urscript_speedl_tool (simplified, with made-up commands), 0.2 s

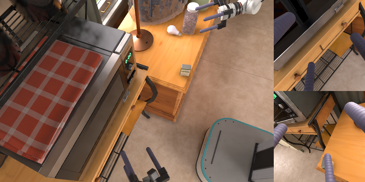R 272 738 760, -97 15 -20, -23 -24 94, 116. L -68 735 101, -45 28 85, 90 16 42, 112. Camera 1047, -6 89 45, 100 7 0

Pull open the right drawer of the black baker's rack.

right: speedl(in_tool([-0.001, 0.001, -0.003, 0.00, 0.00, 0.00]), a=5)
right: rq_move(0)
left: speedl(in_tool([-0.035, 0.064, 0.130, 0.24, -0.35, -0.62]), a=5)
left: rq_move(42)
